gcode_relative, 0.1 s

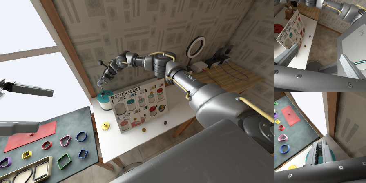R 733 5 252, 31 67 -67, 91 -42 0, 11. L 330 122 549, -11 -82 -56, -98 -2 21, 110. Base. Camera 123 -30 740, 62 -27 -74, -41 -91 0

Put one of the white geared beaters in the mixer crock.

T1 G91 G1 X0.6 Y0.1 Z-3.4 A0.0 B0.0 C0.0 S0.0
